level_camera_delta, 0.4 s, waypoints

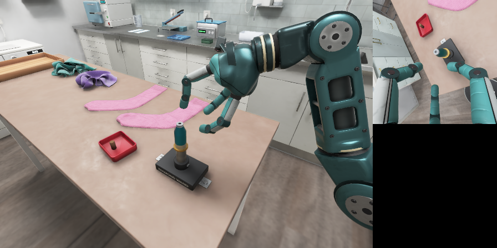R 26 218 335, -54 83 12, 82 55 -16, 60, tips 0 -38 152, 33 19 152, -33 19 152. Base. Camera 460, -1 60 80, 100 2 0

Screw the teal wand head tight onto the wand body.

R518488486503505522501t500500500i501500500m499500500 B500500500
